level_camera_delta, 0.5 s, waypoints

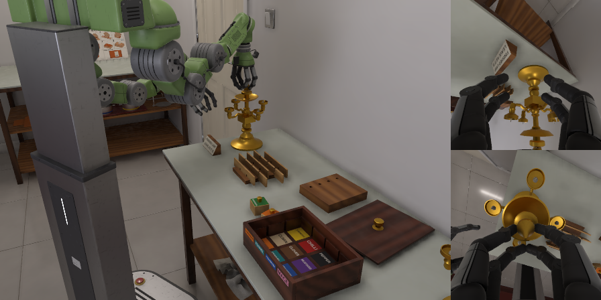R 66 441 1596, 0 100 0, 72 0 -69, 24, tips 18 -20 147, 18 21 147, -18 6 142, -18 -6 142. L -95 558 1667, 49 83 -27, 50 -1 87, 58, tips 18 37 147, 18 -37 147, -18 -37 147, -18 37 147. Base. Camera 1495, -1 42 91, 100 2 0

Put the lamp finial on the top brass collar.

R512499496500416500509t500495500i500506500m500507501r500493501 L500500500500500500501i500500500m500500500r500500500 B500500500
